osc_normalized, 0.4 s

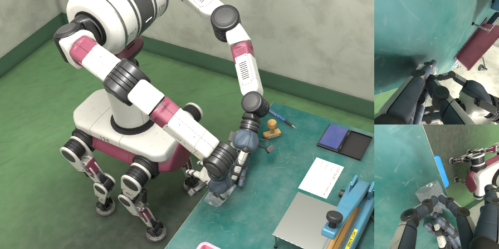R 638 -323 40, -28 19 -94, -90 28 33, 0, tips 0 -6 146, 23 95 135, 0 10 150, -23 95 135. L 673 -254 49, 13 -84 -53, 53 -39 75, 0, tips 0 -22 142, 23 -9 155, 0 -33 158, -23 -9 156. Camera 1226 -1113 1268, -46 56 -69, 83 54 -12

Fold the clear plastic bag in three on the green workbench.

[0.000, 0.000, 0.000, 0.000, 0.000, 0.000, 1.00, 0.000, 0.000, 0.000, 0.000, 0.000, 0.000, 0.000, 0.000, 0.000, 0.000, 0.000, 0.000, 0.008, -0.006, 0.035, 0.000, 0.000, 0.039, 1.00, 0.000, 0.000, 0.000, 0.000, 0.000, 0.000, 0.000, 0.000, 0.000, 0.000, 0.000, 0.000]
